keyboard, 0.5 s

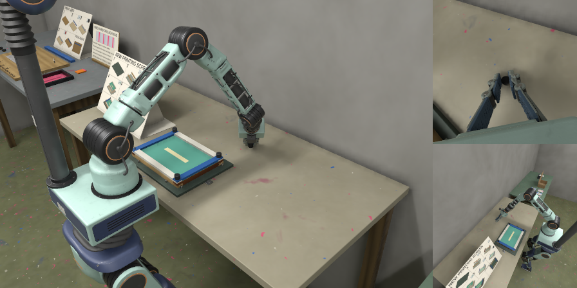R 108 853 1405, 3 77 64, 100 0 -5, 19. Base. Camera 879, -2 52 85, 100 4 0

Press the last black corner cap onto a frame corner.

> a4 r21 x19
